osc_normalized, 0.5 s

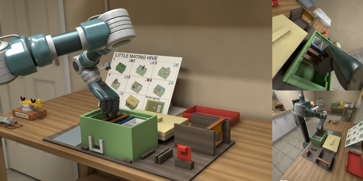R 459 -202 122, -1 1 -100, -3 -100 -1, 4, tips 15 32 124, 16 58 126, 7 45 63, -10 43 56, -22 41 51. Base. Camera -484 -1066 553, 76 60 -25, 61 -79 -4

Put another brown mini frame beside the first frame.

[0.001, 0.009, 0.002, 0.000, 0.000, 0.000, 0.77, -0.007, -0.093, 0.022, -0.020, 0.109, 0.028, 0.000, 0.000, 0.000, 0.000, 0.000, 0.000, 0.000, 0.000, 0.000, 0.000, 0.000, 0.000]
